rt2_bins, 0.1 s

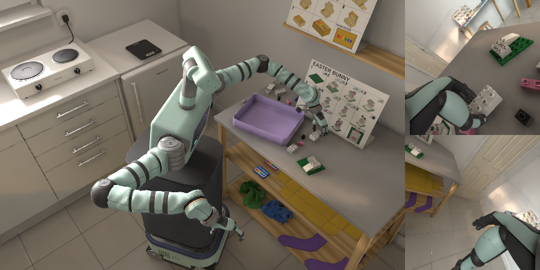R 379 -419 212, 0 0 -100, 99 17 0, 81, tips 13 -10 103, 18 89 104, 3 90 105. L 609 366 45, 0 0 -100, -85 53 0, 27, tips 13 -18 104, 18 -58 105, 3 -58 105. Base. Camera 572 -1013 1298, -29 66 -70, 93 35 -5

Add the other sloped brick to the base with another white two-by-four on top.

0 128 128 128 128 128 128 0 128 128 128 128 128 128 128 128 128 124 132 140 128 128 134 215 128 128 128 128 128 128 128 128 128 128 128 128
